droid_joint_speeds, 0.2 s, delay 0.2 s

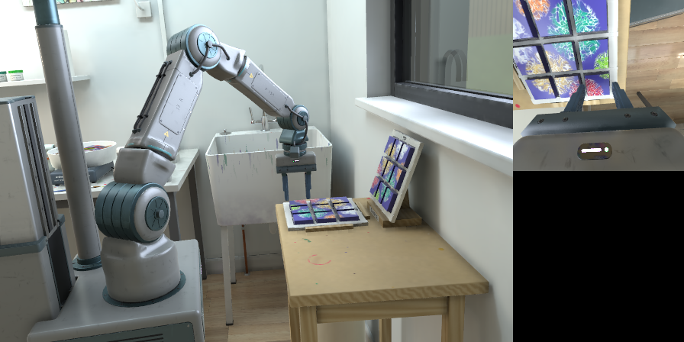R joints -54 34 -19 97 13 51 128, 461 346 44, 0 0 -100, -99 14 0, 50. Torso joints 434. Camera 201 -848 434, 12 96 -25, 99 -14 -8

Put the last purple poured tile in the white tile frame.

[-0.31, -0.66, -0.09, 0.57, -0.22, 0.05, 0.27, 0.18, 0.000]
